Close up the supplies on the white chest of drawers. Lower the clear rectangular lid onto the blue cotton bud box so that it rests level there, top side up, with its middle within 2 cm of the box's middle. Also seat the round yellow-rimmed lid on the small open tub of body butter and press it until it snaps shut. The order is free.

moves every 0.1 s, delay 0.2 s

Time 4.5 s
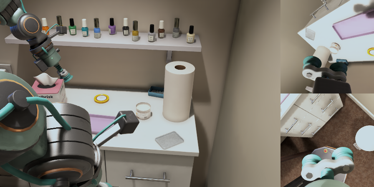C532 R482592329506588547581523446040e440529241 L443607448547588505450523583040e410502398

hold
R500501500 L500501500
R500505500e500505500 L500505500e500505500
R500511500e500511500 L500511500e500511499
R500516500e500517500 L500516500e499517499
R500520500e500520500 L500520500e500520500
R500525500e501523500 L500525500e502522503
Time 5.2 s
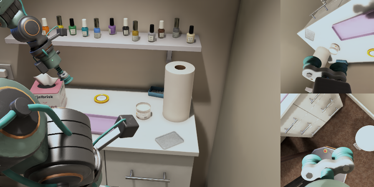C532 R482594329506588547581523446040e440531241 L443610448547588505450523583040e410504398

R500526500e501523500 L500526500e503523504
R500524500e501523500 L500524500e502522503
R500520500e500521500 L500520500e500521500
R500519500e500520500 L500519500e499520499
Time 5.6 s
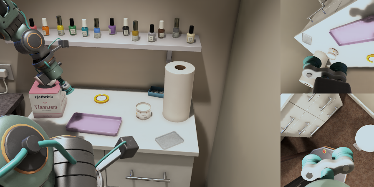C532 R482606329506588547581523446040e441543241 L443621448547588505450523584040e411516400

R499521500e500520500 L500520500e500521500
R500520500e500520500 L500520500e499521500
R500520500e500521500 L500521500e499521500
R500521500e500521500 L500522500e500521500
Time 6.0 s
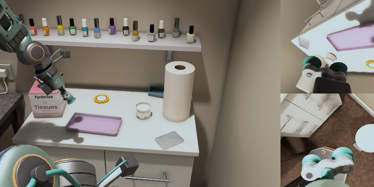C532 R482613329506588547581523446040e441549241 L443629448547588505450523583040e411522400

R500521499e500521500 L499520500e500521499
R500520500e500521500 L499520500e500521499
R500520500e500521500 L500521500e500521500
R500521500e500521500 L500521500e500521500
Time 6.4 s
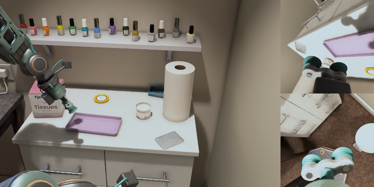C532 R482622329506588547581523446040e441558241 L443638448547588505450523583040e411531400

R500522500e500521500 L500521500e500521500
R499522500e500521500 L500521500e500521500
R499520500e500521500 L500520499e500521499
R500519500e500520500 L500519500e499520499
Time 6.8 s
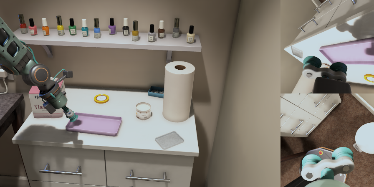C532 R482631329506588547581523446040e441567241 L443647448547588505450523583040e411540400

R500520500e500520500 L500520500e499520500
R500518500e499519500 L500518500e499520498
R500514500e497518500 L500514500e497519494
R500508499e498512500 L500508500e497512495
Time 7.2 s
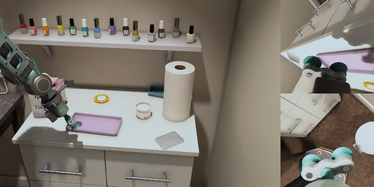C532 R482640329506588547581523446040e441576241 L443656448547588505450523583040e411549400

hold
R500500500
hold
hold
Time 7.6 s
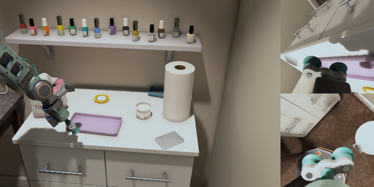C532 R482644329506588547581523446040e440581240 L443659448548588505450523583040e410554398

hold
L500501504502502501500e507503501
L502501510504505502500e515506502
L504501520507509505500e527511503
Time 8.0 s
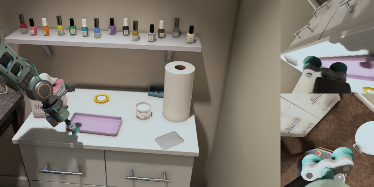C532 R482644329506588547581523446040e440581241 L443660448547588505450523583040e410554398

L506501529509513507500e535516505
L507501536512517509500e532517510
L508500541513519510500e524515514
L508499543513520510500e519513517
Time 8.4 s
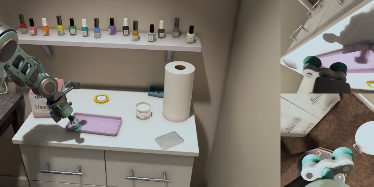C532 R482644329506588547581523446040e440581241 L445660458541591508463509592040e424560400

L508500543513521511500e518514518
L508501543513521511500
L508503543512521512500
L508505542511521512500
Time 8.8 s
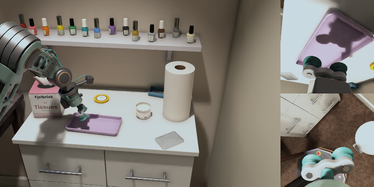C532 R482644329506588547581523446040e440581240 L448660476530594515493487599040e431566409

L508507542510521513500
L508509542509521513500
L509511542509521513500
L509512542508521513500
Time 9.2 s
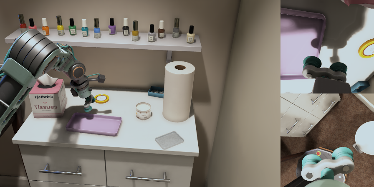C532 R482644329506588547581523446040e440581240 L451662492519596521523475594040e437573416

L508511541507521513500
L506509535506519512500
L505507529505515510500
L504504520503510507500
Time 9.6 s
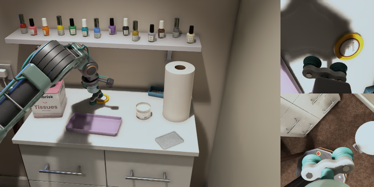C532 R482644329506588547581523446040e440581240 L455666510507596527556474579040e443584427

L503502512502506505500
L501501505
L500500501501501500500
hold
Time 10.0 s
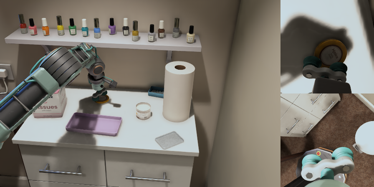C532 R482644329506588547581523446040e440581241 L457669520500595531572479566040e446591433

hold
L498507504
L496514507
L497514506
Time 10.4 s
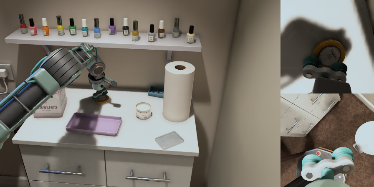C532 R482644329506588547581523446040e440581241 L457669520501595531572478566040e446591433

L499509504
L500507504
L500508504
L500508504
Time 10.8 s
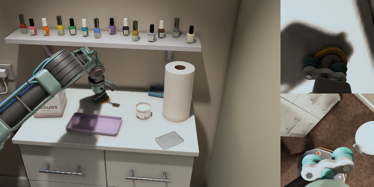C532 R482644329506588547581523446040e440581241 L456673523501595531572478566040e446594436

L500507503
hold
L500503501
L500503501500500500460
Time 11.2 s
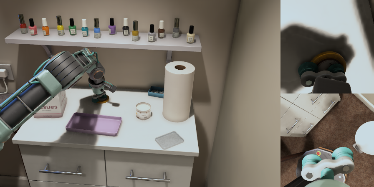C532 R482644329506588547581523446040e440581241 L456676524501595531572478566040e446596438

hold
hold
hold
hold
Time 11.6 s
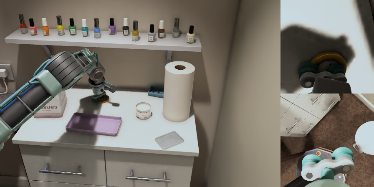C532 R482644329506588547581523446040e440581241 L456676524501595531572478566000e446596438

hold
hold
hold
hold
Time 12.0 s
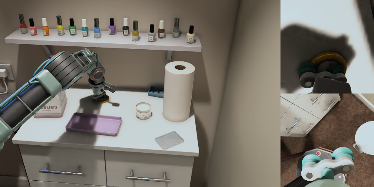C532 R482644329506588547581523446040e440581241 L456676524501595531572478566000e445596439

hold
L500501501e504504497
L500498501
L500494500
L500489498
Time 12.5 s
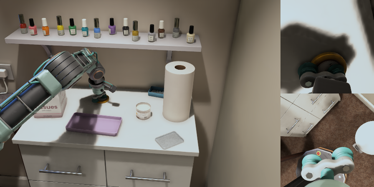C532 R482644329506588547581523446040e440581241 L456676524501595531572478566000e446596438

L500487497
L500488497
L500491497501500501500
L500495498
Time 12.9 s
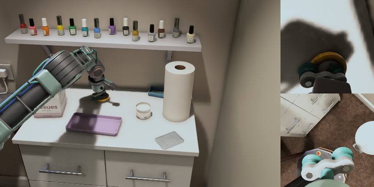C532 R482644329506588547581523446040e440581241 L456673524501595531572478566000e445594437

hold
hold
hold
L503498497502501500500
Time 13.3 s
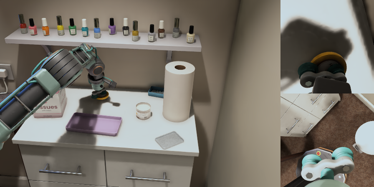C532 R482644329506588547581523446040e440581241 L456670523500595531572478566000e445593436

L507495492503503499500
L513491483505506498500
L518488474506508498500
L523486467507509498500
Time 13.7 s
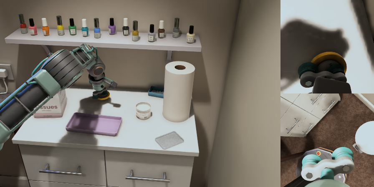C532 R482644329506588547581523446040e440581241 L458669520503594534573475563000e446592433

L527486464508509498500e515495453
L530487464509509498500e515499451
L533488465509510498500e513502453
L537491468509510498500e511505456
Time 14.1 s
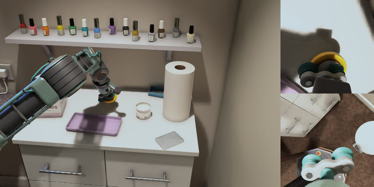C532 R482644329506588547581523446040e440581241 L468663506511590543580466550000e452589416

L540493472510509498500e509509461
L543496478511509498500e510514467
L544498485511510498500e510517475
L541500492510509498500e510517484
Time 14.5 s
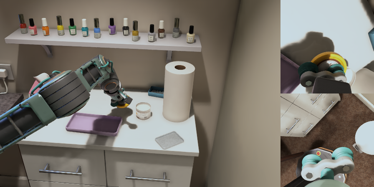C532 R482644329506588547581523446040e440581241 L486659493521582554585457531000e457592394

L534502498509507498500e509516491
L524502501507505499500e507513495
L515501501505504500500e504509498
L507499501e502504498
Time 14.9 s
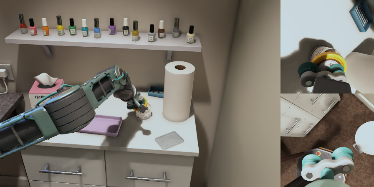C532 R482644329506588547581523446040e440581241 L501659491529574560587453516000e461598389

Le501502499
hold
hold
hold
hold
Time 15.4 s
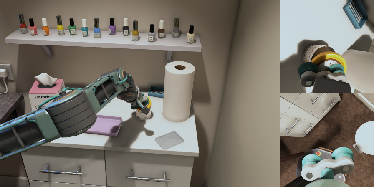C532 R482644329506588547581523446040e440581241 L503659491530573561587452514000e461599389

L499502502495500502500
L498504504490499505500
L499506505487499506500
L500507504487500506500
L501507503490501505500
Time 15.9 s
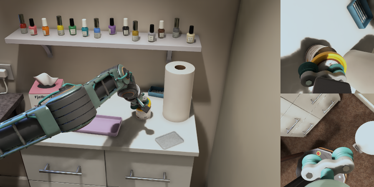C532 R482644329506588547581523446040e440581241 L503660492527578556588457518000e460597394

L502505503493501504500
L502502504496500502500
L502501504498500501500
L501501503498500501500
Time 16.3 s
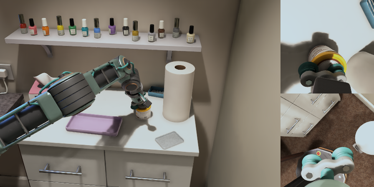C532 R482644329506588547581523446040e440581241 L503663493521588543591467524000e458595406

L500501502497500502500
L500501501497500502500
L500502500496500502500
L500502500495500503500
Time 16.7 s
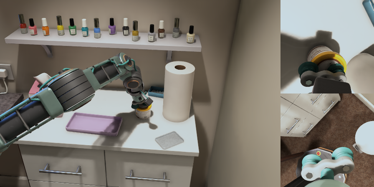C532 R482644329506588547581523446040e440581241 L504663494519590538592470526000e457595410

L500502501494500503500
L500502500494501503500
L500502500496501502500
L500504501498500501500
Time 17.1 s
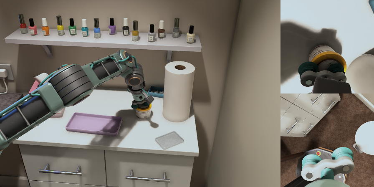C532 R482644329506588547581523446040e440581241 L504664494515594531593475528000e456595416

L501507501
L501510501
L501514502501500501500
L501516502
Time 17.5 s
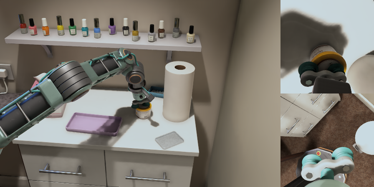C532 R482644329506588547581523446040e440581241 L504665494514595527593478529000e454595420

L501518502
L501519502
hold
hold
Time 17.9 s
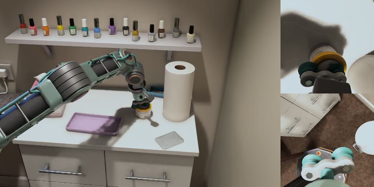C532 R482644328506588547581523447040e440581241 L504665494515595527593478529000e455596421

L501516502
L501512502
L500506501
L500501501501500500500e503501494
L500496500503500499500
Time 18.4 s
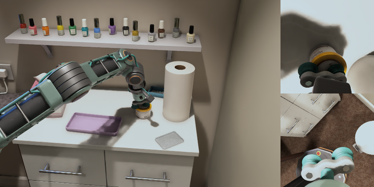C532 R482644329506588547581523446040e440581241 L504665494514595527593478529000e455596421

L500493500506500497500
L499491499508500496500
L499494499506500498500
hold
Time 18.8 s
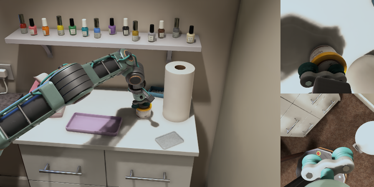C532 R482644329506588547581523446040e440581241 L504664494516594531593475528000e456595415

hold
hold
hold
L500502500498501501500
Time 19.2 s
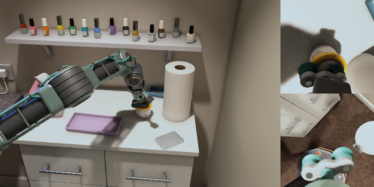C532 R482644329506588547581523446040e440581241 L504663494517592535592473527000e457595413

L500504500495501502500
L499505501495500502500
L499503501495500502530
L500501500
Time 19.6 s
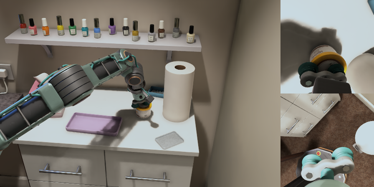C532 R482644329506588547581523446040e440581241 L504664494516594531593475527000e456595416

hold
hold
L499502500
hold
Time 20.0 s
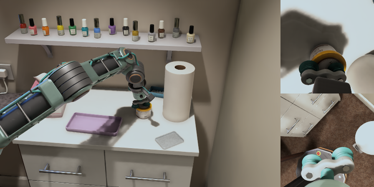C532 R482644329506588547581523446040e440581241 L504664494514595527593478528040e455595420

hold
L500499500505500498500
L500496499510499495500
L499491497513499494500
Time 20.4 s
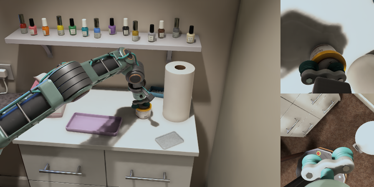C532 R482644329506588547581523446040e440581241 L504664494514595527593478528040e455595420

L498488496513500494500
L498486495513500494500
L498486493512499494500e505502463
L503489487506497496500e503502473
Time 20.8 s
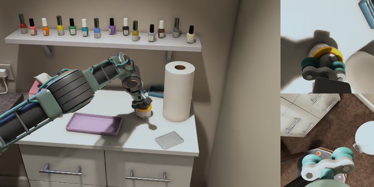C532 R482644329506588547581523446040e440581241 L503660493522587544591465524040e458594407

L510494480498493499500
L518499471493489500500
L522502464492487501500
L525502459492486501500
